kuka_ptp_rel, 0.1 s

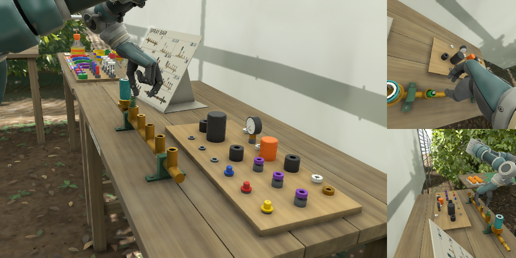R joints 114 11 -107 117 -101 95 -46, 439 47 138, 0 -1 -100, 87 -50 0, 26, tips 15 26 125, 23 68 126, 6 66 125, -10 41 66, -21 39 60. Torso joints 661. Base. Camera 94 -815 369, 48 81 -34, 87 -49 4

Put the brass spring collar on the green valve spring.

GRIP(53.0)
SET_thumb({thumb_x 0.0, thumb_y -14.9, thumb_z -1.7})
SET_index({index_x -3.5, index_y 13.2, index_z -2.3})
SET_middle({middle_x 0.0, middle_y -6.0, middle_z -17.5})
